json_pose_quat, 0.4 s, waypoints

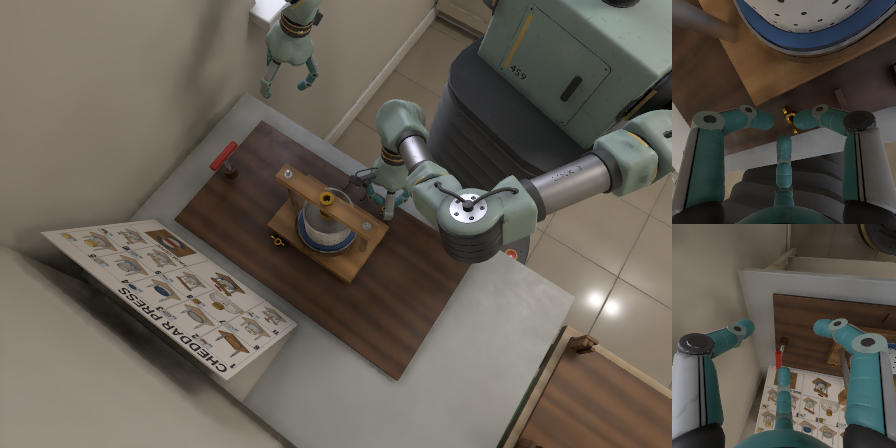R 399 -395 198, 26 -13 -96, 22 97 -7, 76, tips 0 -46 147, 40 23 146, -40 23 146. L 360 -68 38, 26 27 -93, 29 -94 -19, 25, tips 0 21 132, 17 -11 133, -18 -10 133. Base. Camera 705 174 1031, -22 -27 -94, -78 63 0
{"right": {"position": [0.399, -0.395, 0.198], "rotation": [0.139, 0.103, 0.984, -0.051], "gripper": 0.076, "thumb": [0.000, -0.046, 0.147], "index": [0.040, 0.023, 0.146], "middle": [-0.040, 0.023, 0.146]}, "left": {"position": [0.360, -0.068, 0.038], "rotation": [0.118, -0.973, -0.133, -0.149], "gripper": 0.025, "thumb": [0.000, 0.021, 0.132], "index": [0.017, -0.011, 0.133], "middle": [-0.018, -0.010, 0.133]}, "base": [0.000, 0.000, 0.000]}

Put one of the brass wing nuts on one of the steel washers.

{"right": {"rotation": [0.135, 0.101, 0.984, -0.049], "gripper": 0.075}, "left": {"position": [0.360, -0.068, 0.016], "rotation": [0.114, -0.973, -0.137, -0.145], "thumb": [0.000, 0.019, 0.133], "index": [0.016, -0.009, 0.133], "middle": [-0.017, -0.011, 0.133]}}
